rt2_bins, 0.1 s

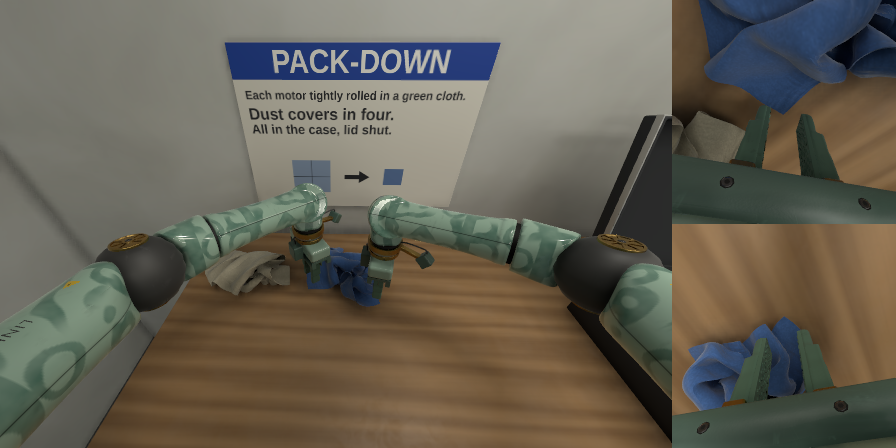R 561 -99 55, 0 0 -100, -97 25 0, 26. L 609 62 52, -1 0 -100, -84 -54 0, 27. Base. Head 0 37. Camera 173 0 538, 80 0 -60, 0 -100 0

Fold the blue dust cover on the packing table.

0 128 128 127 129 128 116 194 128 128 128 128 127 140 193 128 128 128 128 128
